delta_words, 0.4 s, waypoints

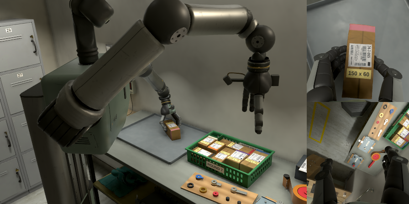R 280 392 804, 0 100 0, 18 0 98, 126, tips 0 -75 145, 23 74 147, 0 74 147, -23 74 147. L 56 821 1603, 16 86 -48, -95 0 -31, 57, tips 0 41 145, 23 -33 147, 0 -33 147, -23 -34 147. Base. Camera 869, -3 37 93, 100 7 0

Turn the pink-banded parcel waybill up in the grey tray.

R right 0 tipaway 0 L up 8 near 1 tipaway 0 open 26t500513500i500484500m500484500r500484500 B500500500
